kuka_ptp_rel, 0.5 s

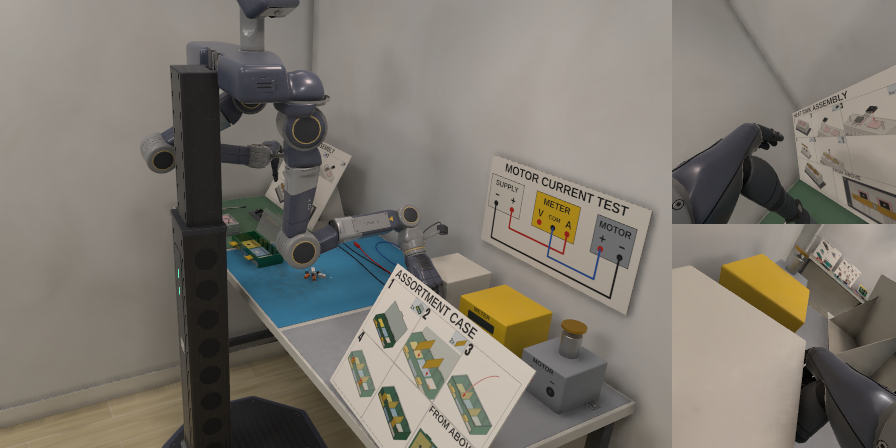R joints 9 3 -8 90 -36 -91 89, 399 -332 49, 5 0 -100, -1 -100 0, 18, tips 18 23 107, 17 68 108, 7 44 70, -10 40 61, -22 40 55. L joints -5 -54 17 131 -68 -48 99, 256 441 230, 39 51 -76, -35 -69 -64, 96, tips 15 12 123, 21 -106 124, 4 -106 125, -13 -107 122, -28 -104 102. Torso joints 698. Base. Camera -426 -1476 811, 40 84 -36, 91 -42 4

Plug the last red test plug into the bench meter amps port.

R: PTP_REL {A1 0.36, A2 -2.44, A3 0.56, A4 12.55, A5 -0.77, A6 -7.56, A7 -6.86}
R: GRIP(13.6)
R: SET_thumb({thumb_x -1.4, thumb_y 5.6, thumb_z 0.3})
R: SET_middle({middle_x 0.0, middle_y 0.1, middle_z 2.5})
R: SET_ring({ring_x 0.1, ring_y -0.3, ring_z 2.9})
R: SET_little({little_x 0.1, little_y -0.6, little_z 1.4})
L: PTP_REL {A1 -0.03, A2 0.07, A3 0.01, A4 -0.01, A5 0.06, A6 -0.03, A7 -0.10}
SET_base({forward -0.1, left 0.0, turn_left -0.05})
